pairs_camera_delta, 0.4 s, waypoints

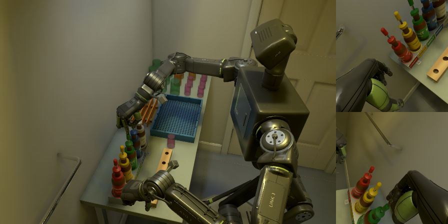R -159 78 1096, -14 87 48, -82 16 -55, 0, tips 21 43 81, 18 46 124, 6 44 75, -10 40 66, -23 39 59. L -103 309 965, -1 77 64, 84 35 -41, 41, tips 15 -8 125, 15 -85 125, 6 -43 75, -10 -41 66, -21 -39 59. Base. Camera 1021, 2 -77 -64

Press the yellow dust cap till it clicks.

R: position x=-13 y=+34 z=-34 rotation rx=+0.1 ry=-0.1 rz=+0.0 thumb thumb_x=+1 thumb_y=+1 thumb_z=+0 index index_x=-1 index_y=+3 index_z=+1 middle middle_x=+0 middle_y=+0 middle_z=+0 ring ring_x=+0 ring_y=+0 ring_z=+0 | L: position x=+0 y=+1 z=+0 grip=-1 thumb thumb_x=+0 thumb_y=+0 thumb_z=+0 index index_x=-1 index_y=+0 index_z=+0 middle middle_x=+0 middle_y=+0 middle_z=+0 ring ring_x=+0 ring_y=+0 ring_z=+0 little little_x=+0 little_y=+0 little_z=-1 | base forward=-1 left=-1 turn_left=+0.0
